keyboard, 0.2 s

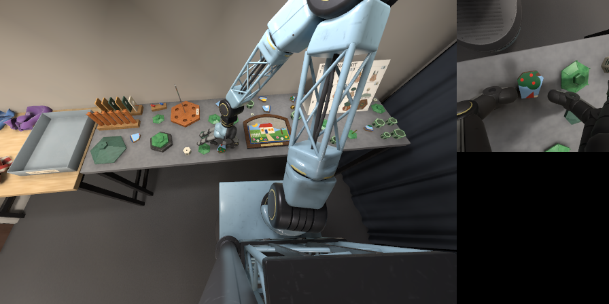R -39 763 432, -19 97 -13, -98 -17 14, 48, tips 0 -37 158, 30 124 157, 0 35 161, -30 125 157. Base. Head -2 63. Camera 804, 0 89 45, 100 0 0

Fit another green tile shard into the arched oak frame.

> a1 f15 s1
